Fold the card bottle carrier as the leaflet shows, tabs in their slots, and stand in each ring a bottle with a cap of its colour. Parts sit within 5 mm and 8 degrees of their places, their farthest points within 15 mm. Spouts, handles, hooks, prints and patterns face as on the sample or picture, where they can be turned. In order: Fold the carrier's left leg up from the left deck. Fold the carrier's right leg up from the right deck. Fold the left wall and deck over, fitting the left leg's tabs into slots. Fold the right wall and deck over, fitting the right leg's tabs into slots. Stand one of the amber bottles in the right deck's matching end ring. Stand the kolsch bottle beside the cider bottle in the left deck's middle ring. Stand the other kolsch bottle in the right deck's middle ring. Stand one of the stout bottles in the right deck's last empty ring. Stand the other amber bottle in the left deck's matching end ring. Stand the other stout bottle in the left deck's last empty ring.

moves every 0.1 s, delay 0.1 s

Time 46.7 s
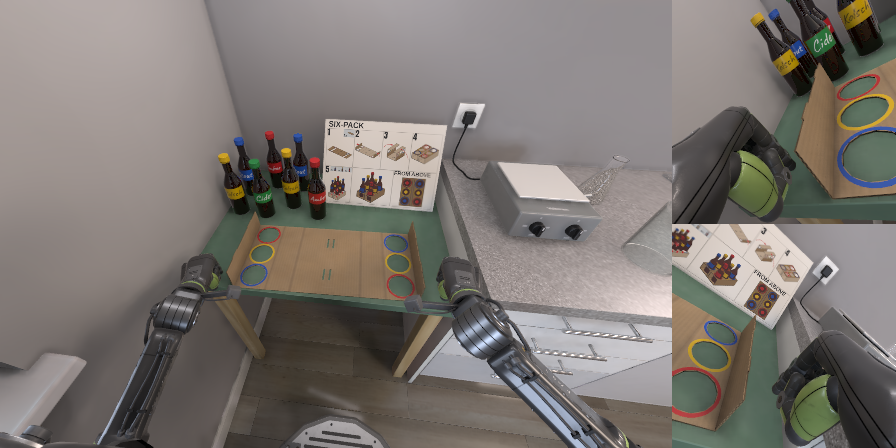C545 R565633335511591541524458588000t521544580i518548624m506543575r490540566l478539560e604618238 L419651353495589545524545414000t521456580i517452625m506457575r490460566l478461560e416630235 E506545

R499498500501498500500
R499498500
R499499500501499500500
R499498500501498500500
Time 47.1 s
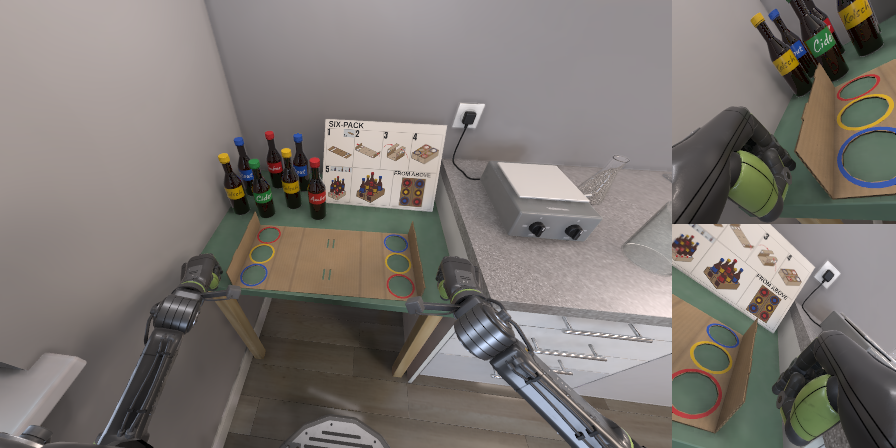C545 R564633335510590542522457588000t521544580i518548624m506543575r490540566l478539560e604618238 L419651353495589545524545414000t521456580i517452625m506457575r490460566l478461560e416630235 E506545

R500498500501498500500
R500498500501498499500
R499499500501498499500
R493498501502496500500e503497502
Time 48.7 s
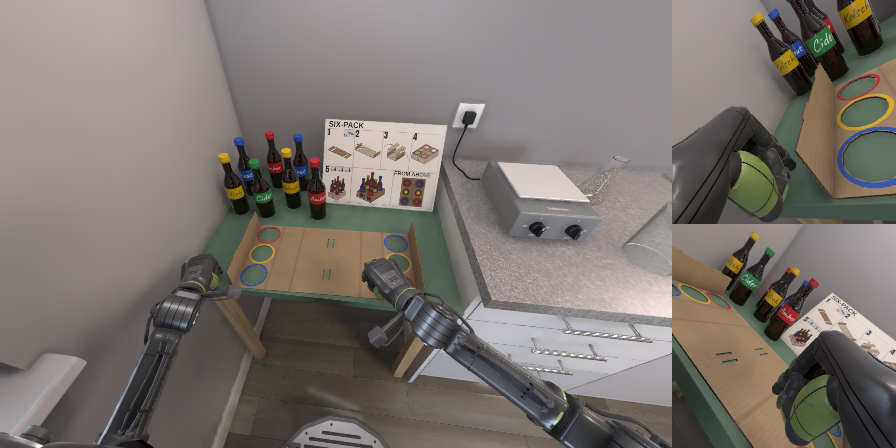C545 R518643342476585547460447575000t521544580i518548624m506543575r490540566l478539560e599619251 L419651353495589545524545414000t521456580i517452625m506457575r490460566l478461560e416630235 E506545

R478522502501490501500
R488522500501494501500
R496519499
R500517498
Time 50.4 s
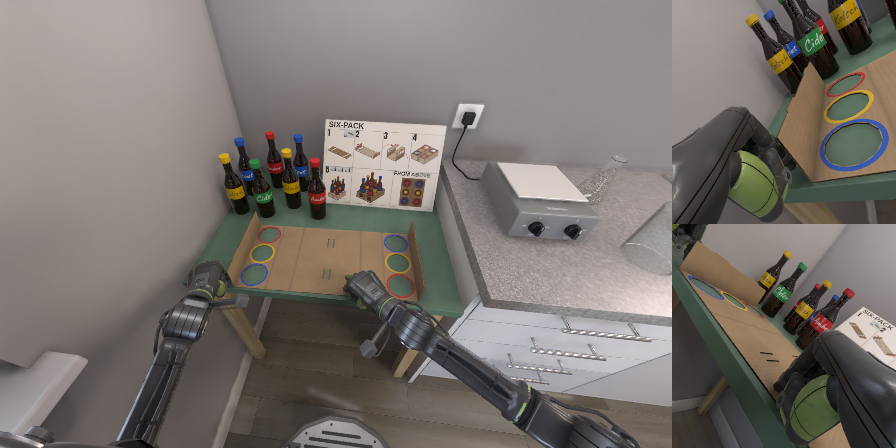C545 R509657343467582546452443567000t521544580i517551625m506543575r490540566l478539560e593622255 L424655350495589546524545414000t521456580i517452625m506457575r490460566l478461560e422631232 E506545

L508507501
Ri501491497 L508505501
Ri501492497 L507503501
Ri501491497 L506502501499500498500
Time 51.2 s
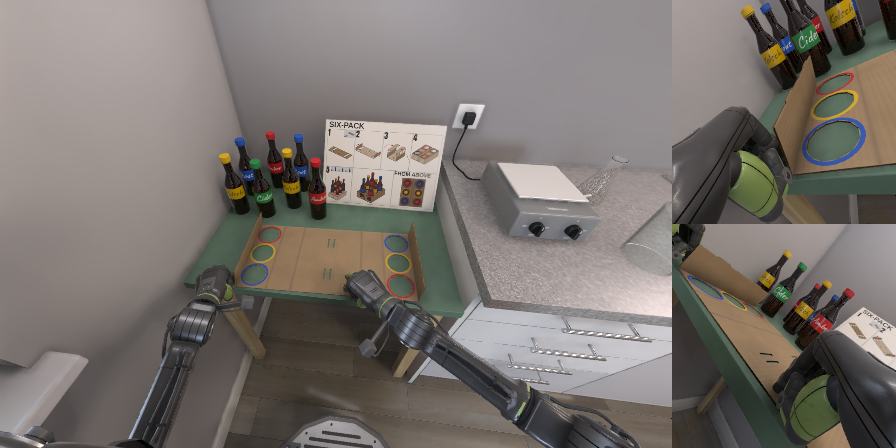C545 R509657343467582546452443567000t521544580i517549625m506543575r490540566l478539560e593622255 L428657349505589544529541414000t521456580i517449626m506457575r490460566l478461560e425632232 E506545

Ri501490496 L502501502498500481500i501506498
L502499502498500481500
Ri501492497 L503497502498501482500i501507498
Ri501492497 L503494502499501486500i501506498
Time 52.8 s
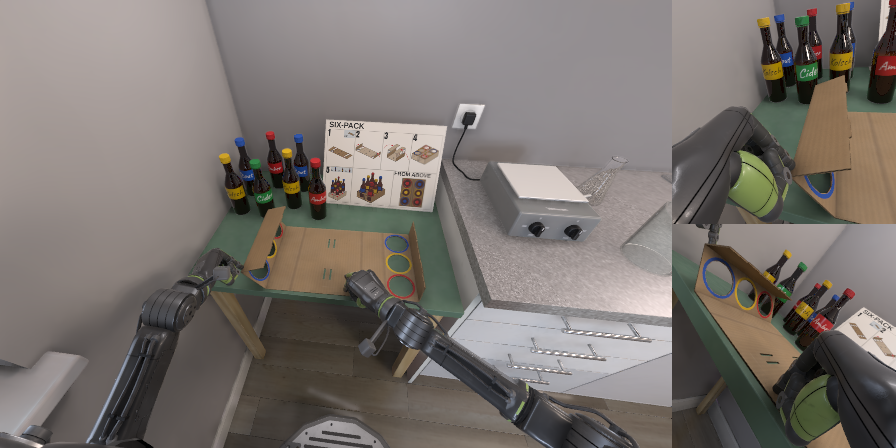C545 R509657344467583546451444567000t521544580i517548624m506543575r490540566l478539560e593623255 L439638349537583543542526413000t521456580i517451625m506457575r490460566l478461560e416629236 E506545

L525508499
Ri501492497 L522509499
R502515499 L519505499i502509496
L517499500498502500500
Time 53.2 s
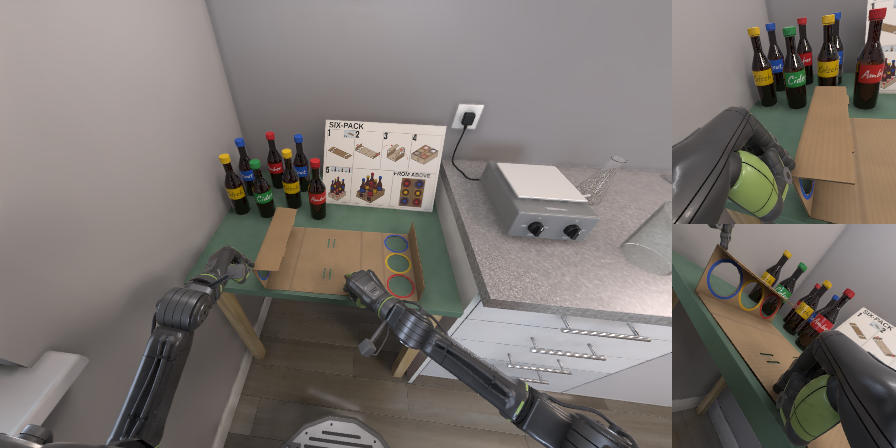C545 R509657344467582546452443567000t521544580i517548625m506543575r490540566l478539560e592623255 L447635348538582543542526413000t521456580i517452625m506457575r490460566l478461560e421632238 E506545

L517491499501504500500i502509496
R503515498 L521483498505507502500i501508497
L527481497508510506500
L527484498509510508500i500499500
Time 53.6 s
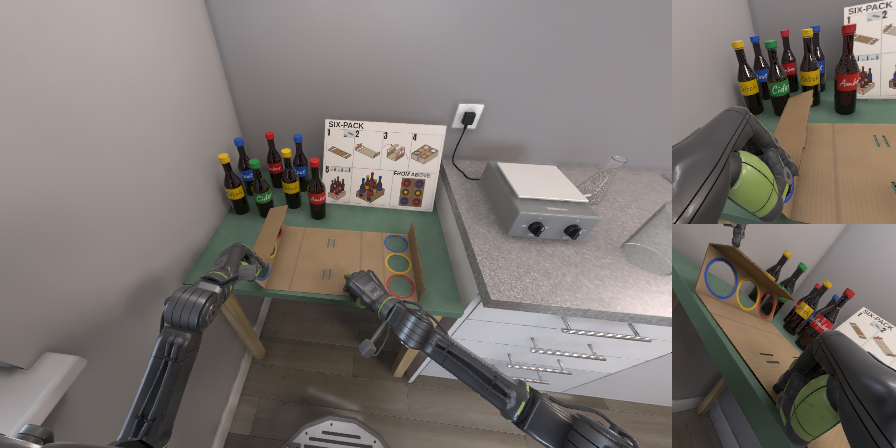C545 R509657343467582546451443567000t521544580i517548625m506543575r490540566l478539560e592622255 L457629346539581544532534411000t521457580i519459622m506457575r490460566l478461560e423632239 E506545

Ri501492497 L523490499507508509500i499495502
L520493500506507509500i499495502
L519495500505506508500i499495502
L520497499505506508500i499498501
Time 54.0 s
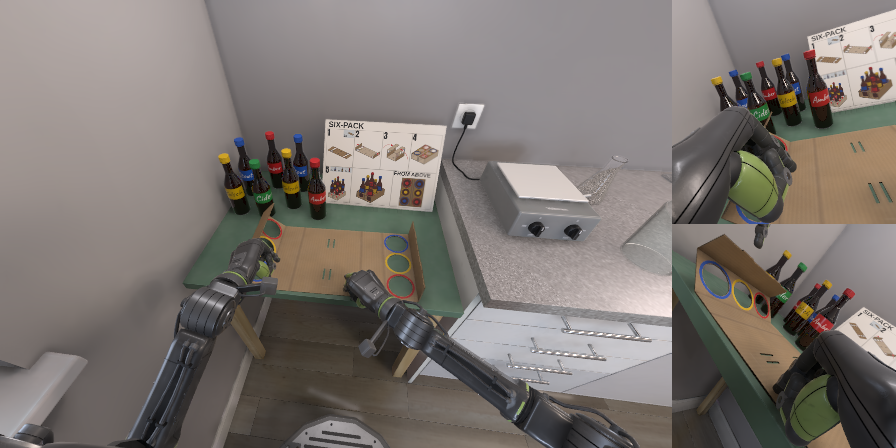C545 R509657343467582546452443567000t521544580i517548625m506543575r490540566l478539560e592622255 L466625346533581549517546413000t521456580i518453624m506457575r490460566l478461560e424633240 E506545

Ri501493497 L520499499504507509500
R503515498 L520500499504507509500
Ri501493497 L520501499504506508500
Ri501494497 L523503499503505508500
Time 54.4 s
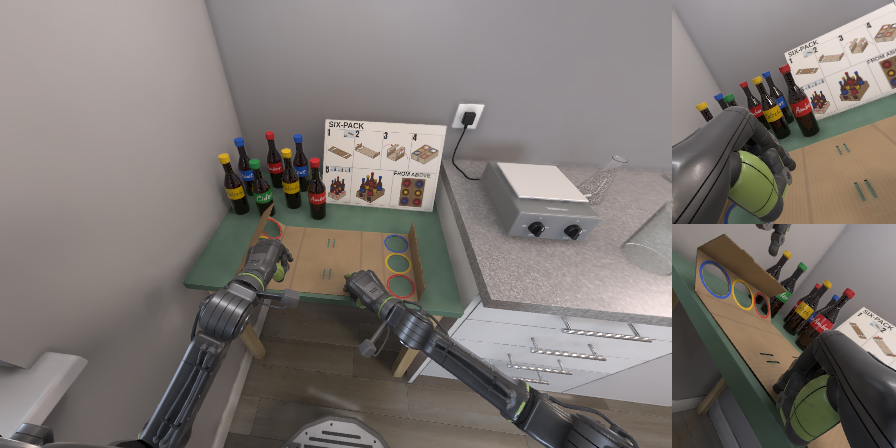C545 R509657343467582546452443567000t521544580i517548625m506543575r490540566l478539560e592622255 L474625345528581551503552415000t521456580i517453624m506457575r490460566l478461560e425633241 E506545

Ri501495497 L527507499502503509500e514504505
L524508499501501507500e511503505
Ri501495498 L513505500501500504500
Ri501496498 L495496501500499501500
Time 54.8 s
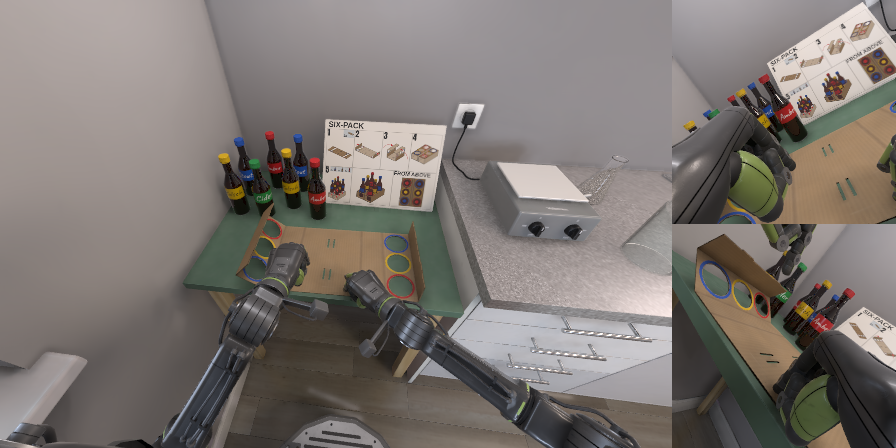C545 R509657343467582546452443567000t521544580i517548625m506543575r490540566l478539560e592622255 L483628344520583553494555417000t521456580i517453624m506457575r490460566l478461560e430634243 E506545

L477486502499497497500
Ri500497498 L464482504498494493500
L459486505497492490500
Ri500497498 L457490505497491489500
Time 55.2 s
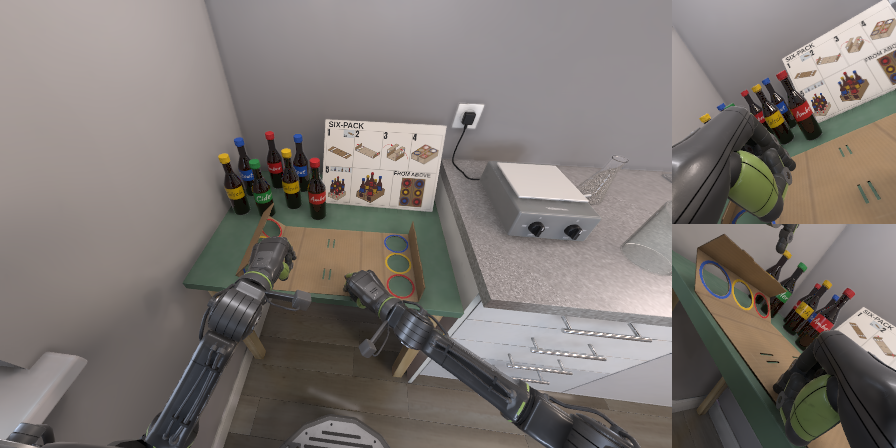C545 R509657343467582546452443567000t521544580i517549625m506543575r490540566l478539560e592622255 L472622345522582553503553415000t521456580i517453624m506457575r490460566l478461560e426634244 E506545

Ri500498499 L456491505496491489500
L455494504496491489500
R503514499 L454497505496491489500
Ri500498499 L460500505496493490500
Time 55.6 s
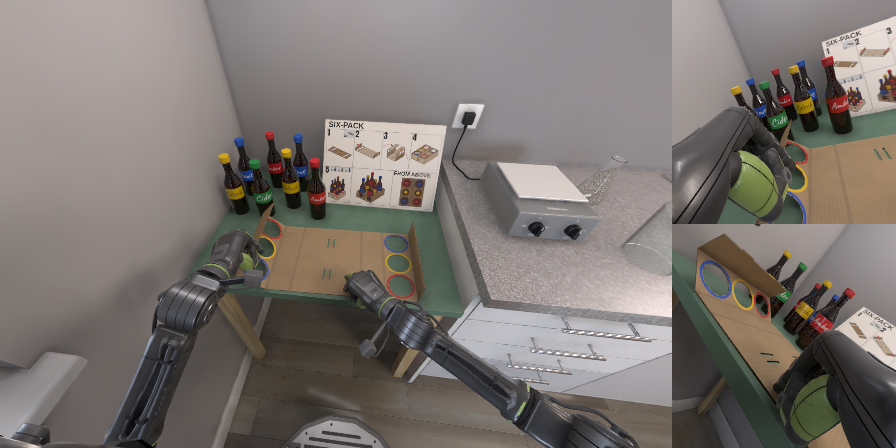C545 R509657343467583546451444567000t521544580i517549625m506543575r490540566l478539560e592622255 L453619347529581551523546414000t521456580i517453624m506457575r490460566l478461560e419631242 E506545

L469503504496494491500e485493495
Ri500498499 L480503503497496493500
L492501502499498497500
Ri500499499 L500500501
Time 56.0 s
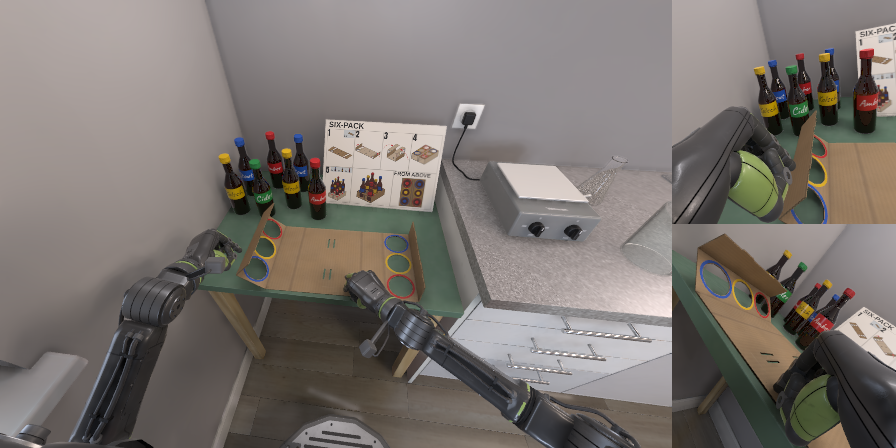C545 R509657343467583546451444567000t521544580i517550625m506543575r490540566l478539560e593622254 L441620348535579549535538414000t521456580i517453624m506457575r490460566l478461560e412628240 E506545

Ri500499499
Ri500499499
Ri500499499
Ri500499499
Ri500499499 L500501503
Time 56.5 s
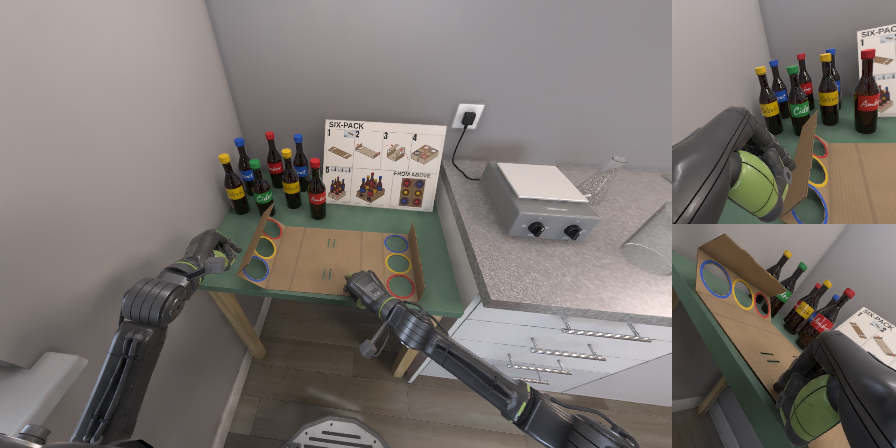C545 R509657343467583546451444567000t521544580i517550625m506543575r490540566l478539560e593622255 L441620348535579550535538414000t521456580i517453624m506457575r490460566l478461560e412628239 E506545

Ri500499499 L500502504
Ri500499499 L501501503
Ri500499499
Ri500500499
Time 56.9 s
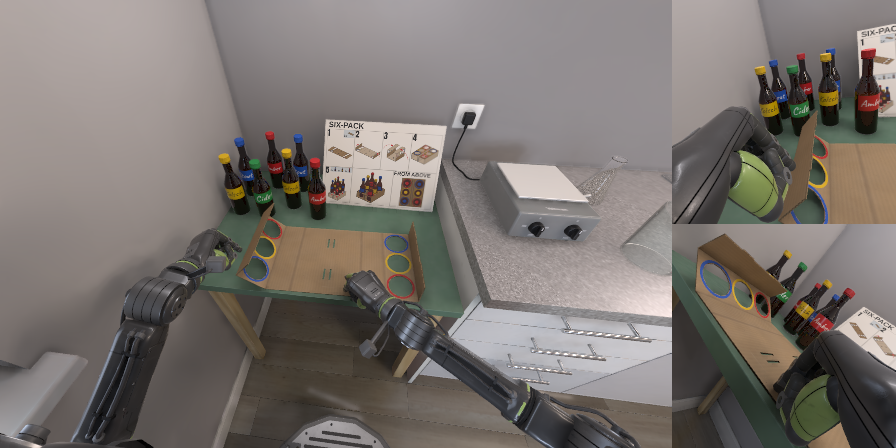C545 R509657343467583546451444567000t521544580i517550625m506543575r490540566l478539560e593622254 L442620349535579550535538415000t521456580i517453624m506457575r490460566l478461560e412628240 E506545

hold
Le508504500
Le522510501
L500500501e531512502
Le535511503
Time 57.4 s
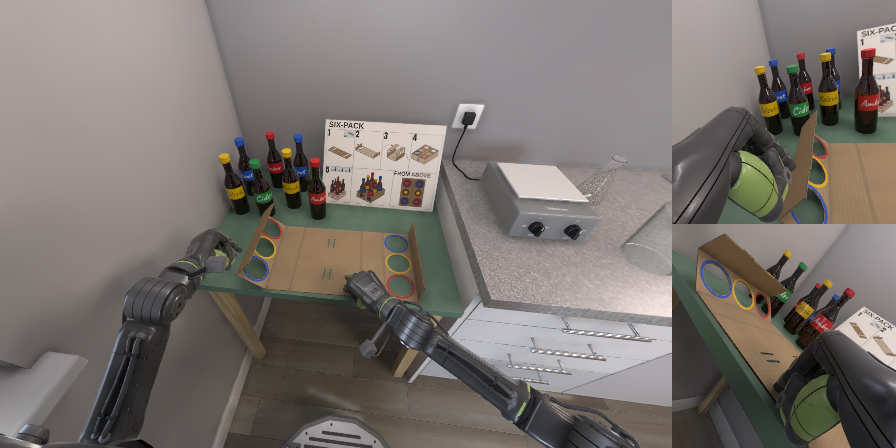C545 R509657343467583546451444567000t521544580i517551625m506543575r490540566l478539560e593622255 L442620349535579550535538414000t521456580i517453624m506457575r490460566l478461560e421632240 E506545

Le536509504
L500501501e536508505
Le528505505
hold
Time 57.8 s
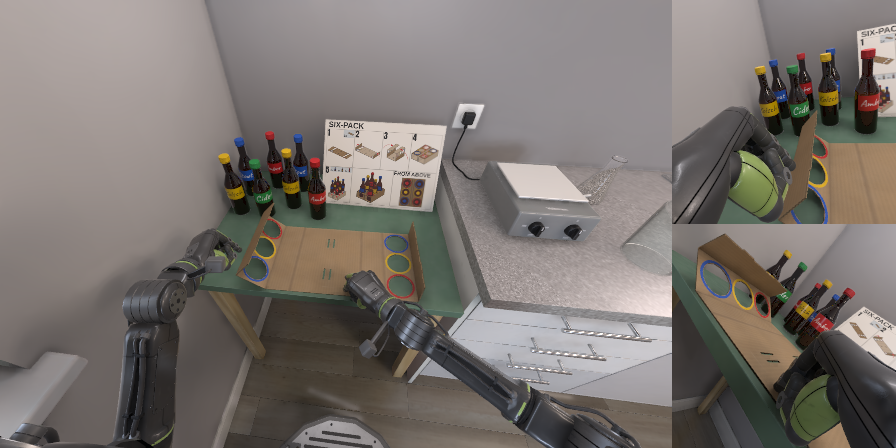C545 R509657343467583546451444567000t521544580i517551625m506543575r490540566l478539560e593622255 L441620349535579550535538415000t521456580i517453624m506457575r490460566l478461560e432635241 E506545

R502514500
hold
hold
L494502502498499499500e488498500
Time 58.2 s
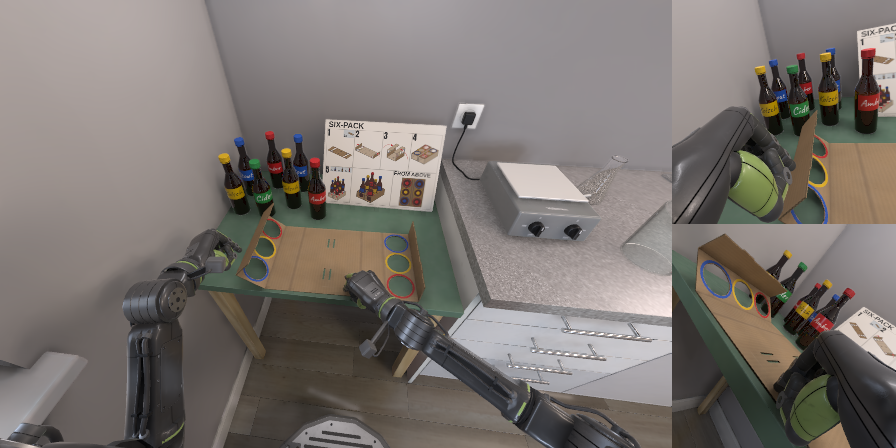C545 R509657343467583546451444567000t521544580i517551625m506543575r490540566l478539560e593622255 L441620348535579550535538415000t521456580i517453624m506457575r490460566l478461560e436635242 E506545

L485505503497499499500e473495500
L472509505495498498500e457490499
L463512506493498496500e458489501
L465517506493498496500e474491501
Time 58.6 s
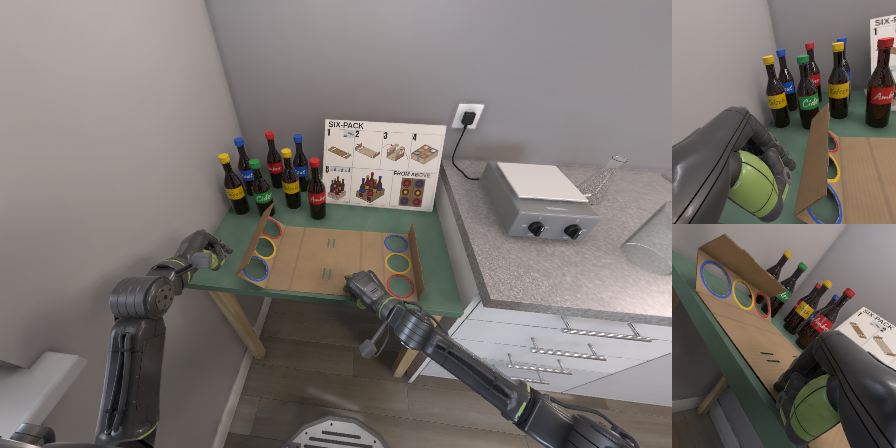C545 R509657343467583546451444567000t521544580i517551625m506543575r490540566l478539560e592622255 L433623350536581546538532413000t521456580i517453624m506457575r490460566l478461560e424633242 E506545

L474522505494498497500e488496499
L491530503496498499500e503501493
L507536501
L515529499
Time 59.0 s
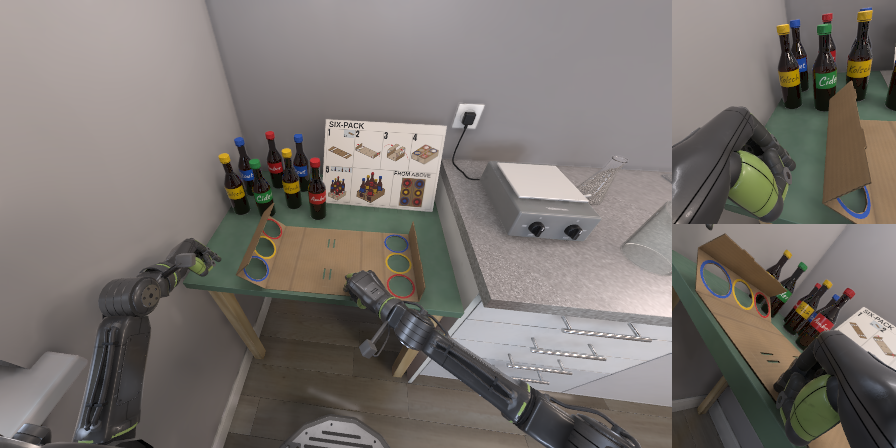C545 R509657343467583546451444567000t521544580i517551625m506543575r490540566l478539560e593622254 L426637351538583540541524412000t521456580i517453624m506457575r490460566l478461560e420631239 E506545

L516518499
L514510500
L514507500
R501514500i500500499 L519501500e503501498
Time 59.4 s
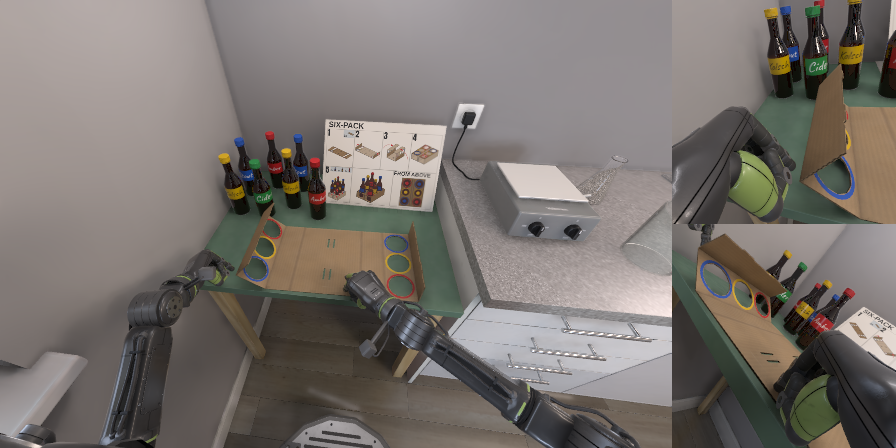C545 R509657343467583546451444567000t521544580i517551625m506543575r490540566l478539560e593622255 L431642350538583541541525412000t521456580i517453624m506457575r490460566l478461560e425633237 E506545

R500514500 L526495499e502500499
L527496499499500499500e502501500
L526501500e502501500
L525506500e505501500
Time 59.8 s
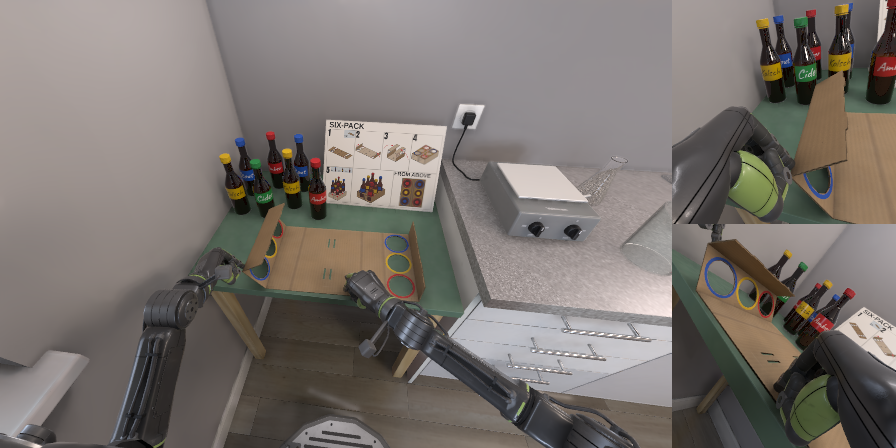C545 R509657344468583546451444567000t521544580i517551625m506543575r490540566l478539560e593622255 L440638350537582543542526413000t521456580i517451625m506457575r490460566l478461560e426633238 E506545

L523509501e503501500
R501514500 L520507501i500503499e498500502
L516503501496502500500e498500504
L516496500499503500500i500502499e500500503
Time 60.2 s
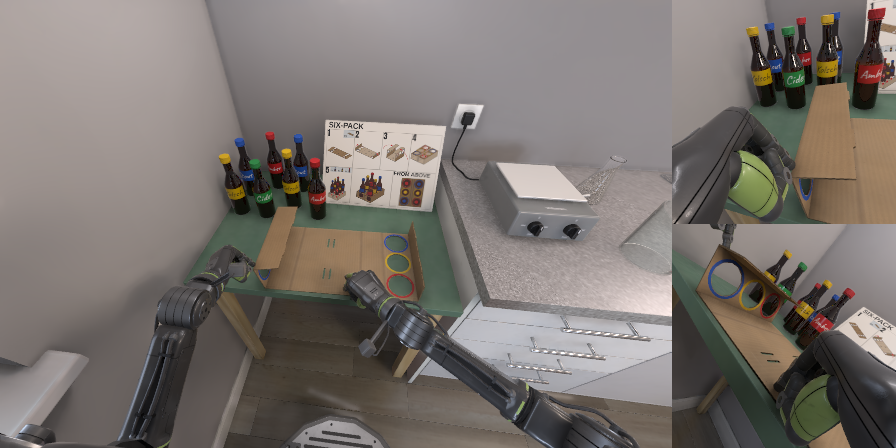C545 R509657344467583546451444567000t521544580i517551625m506543575r490540566l478539560e592623256 L447635349538582543542526413000t521456580i517452625m506457575r490460566l478461560e425633239 E506545

L518488500503505501500e500500501
L524482499507509504500e499500500
L528481498509511507500i500500501
R502514500 L525487498508509508500i500498501
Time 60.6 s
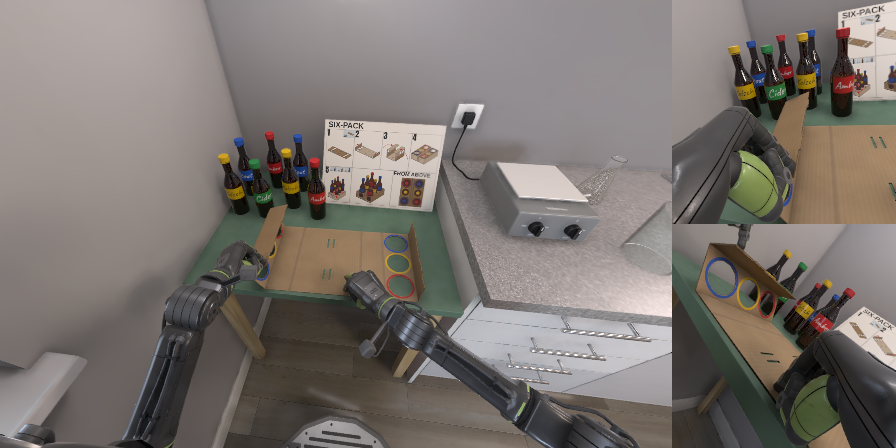C545 R509657343467583546451444567000t521544580i517551625m506543575r490540566l478539560e592622254 L456629347539581544531534411000t521456580i517453624m506457575r490460566l478461560e426633239 E506545

L521493499506507509500i500499500
L520495500506506509500
L519496500505506508500
R502514500 L519498499504507508500
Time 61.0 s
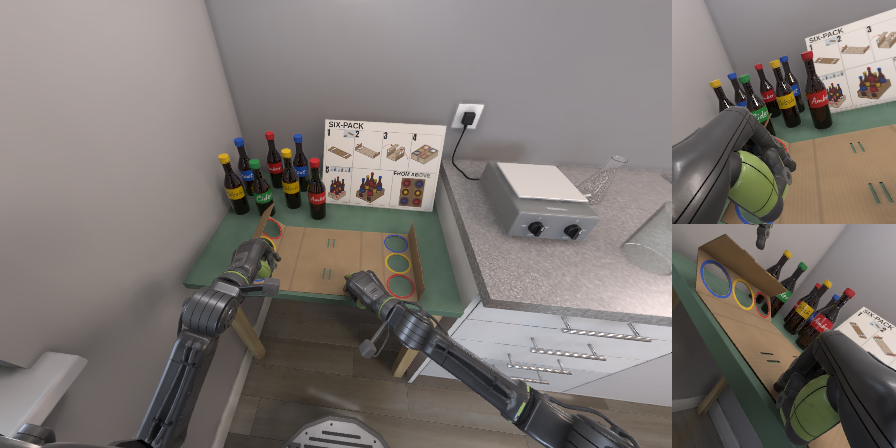C545 R509657343467583546451444567000t521544580i517551625m506543575r490540566l478539560e592622255 L466626346533581549516546413000t521456580i518454624m506457575r490460566l478461560e427633239 E506545

L520500499504507508500i500498501
R502514500 L520501500504506509500
L521502500504506509500
L525505499503504508500e508502504
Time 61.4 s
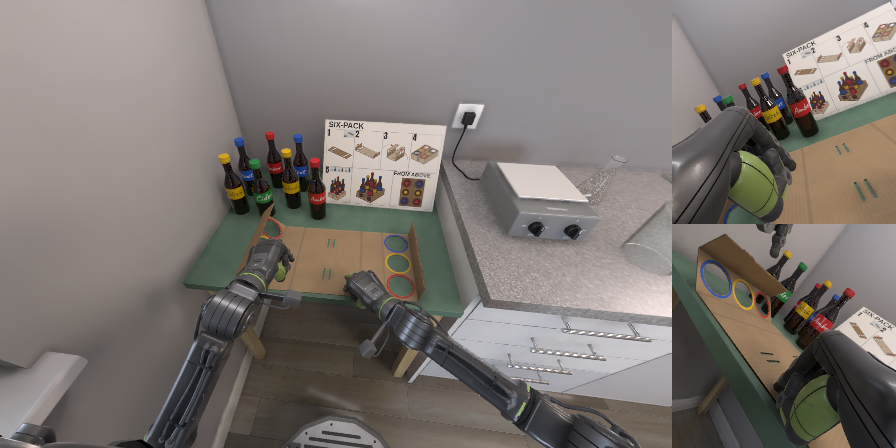C545 R509657343467583546451444567000t521544580i517551625m506543575r490540566l478539560e592622255 L474625345527582551501553415000t521456580i518453624m506457575r490460566l478461560e428634241 E506545

L527508499502502508500e507502507
L518507500500501506500e501501508
R502514500 L504502501500500503500e495499506
L485492502499497498500e488497504
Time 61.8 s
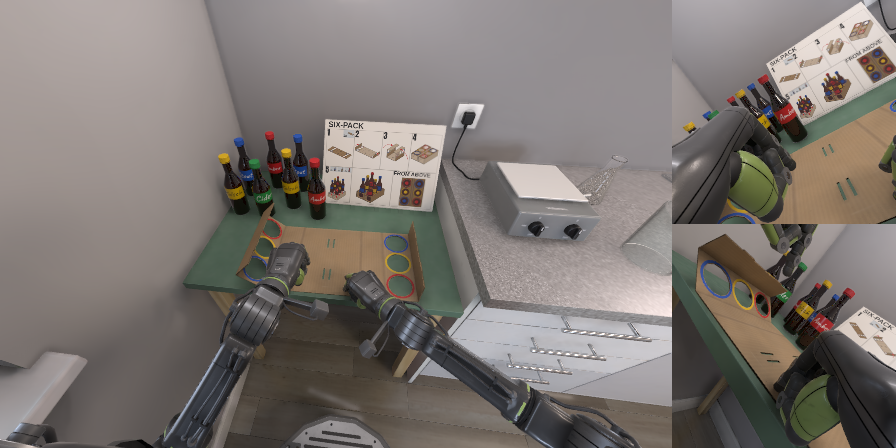C545 R509657343467583546451444567000t521544580i517551625m506543575r490540566l478539560e592622255 L482628344519583553493555417000t521456580i518452624m506457575r490460566l478461560e429634244 E506545

L470483504498495494500
L461483505498493491500
L458488505497491490500
L456491505496491489500
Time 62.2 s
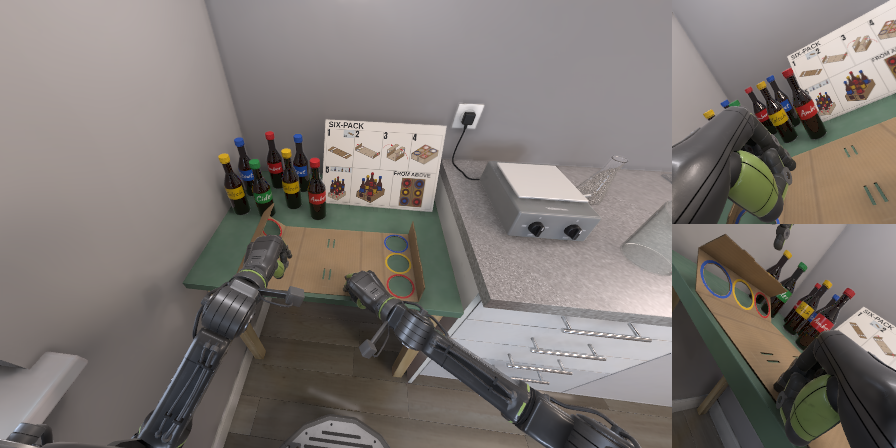C545 R509657343467583546451444567000t521544580i517551625m506543575r490540566l478539560e592622254 L470622346523582553506553415000t521456580i518452624m506457575r490460566l478461560e424633244 E506545

L455493506496491489500
L454496506496491489500
L456498506496492489500
L464501505496494490500
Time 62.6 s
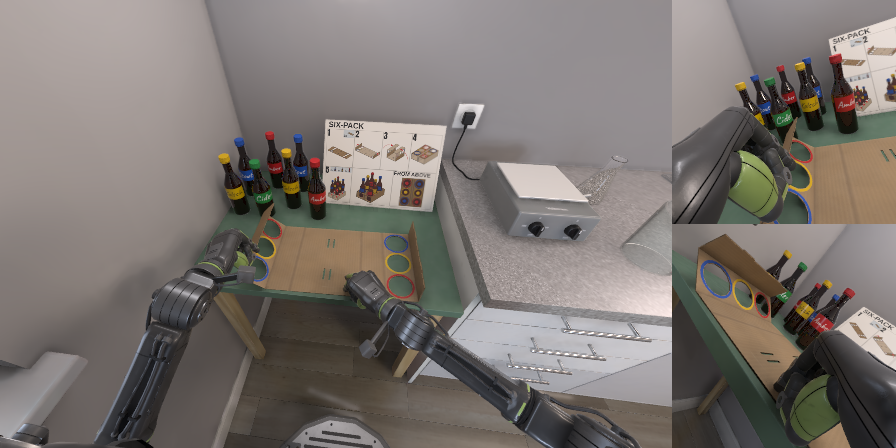C545 R509657343467583546451444567000t521544580i517551625m506543575r490540566l478539560e593622254 L448619348531580551528543414000t521456580i518452624m506457575r490460566l478461560e414629242 E506545

L474504504497495492500
L487503503498497496500
L496501502
Ri500499499
